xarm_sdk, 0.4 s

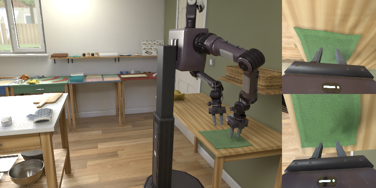R 251 -323 70, 0 15 -99, 100 -1 0, 42. L 253 -139 71, 0 -31 -95, 100 -1 0, 42. Base. Camera -589 -1359 676, 21 94 -27, 98 -22 0
right.set_servo_cartesian([250.6, -322.9, 70.4, -179.8, -8.6, 89.4])
right.set_gripper_position(322)
left.set_servo_cartesian([252.8, -138.6, 71.1, 179.8, 18.1, 89.2])
left.set_gripper_position(324)
base.move(0.0, 0.0, 0.0)

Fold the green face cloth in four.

right.set_servo_cartesian([248.5, -322.4, 51.8, -179.9, -8.6, 89.4])
left.set_servo_cartesian([250.8, -137.9, 52.5, 179.8, 18.1, 89.2])
base.move(0.0, 0.1, 0.0)
